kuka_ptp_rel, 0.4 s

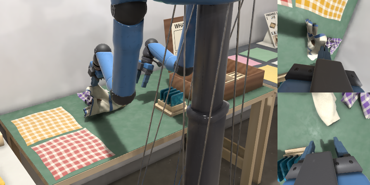R joints 22 8 93 22 -103 -94, 474 -285 919, 8 37 -93, 97 -23 0, 66. L joints -29 10 100 -8 -83 106, 542 -11 991, 46 -11 -88, 86 -20 47, 2. Torso joints 797. Base. Camera -681 1035 1678, 60 -68 -42, -75 -66 -1

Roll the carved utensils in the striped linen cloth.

L: PTP_REL {A1 -0.13, A2 0.21, A3 0.52, A4 -0.05, A5 -0.73, A6 0.02}
L: GRIP(3.1)
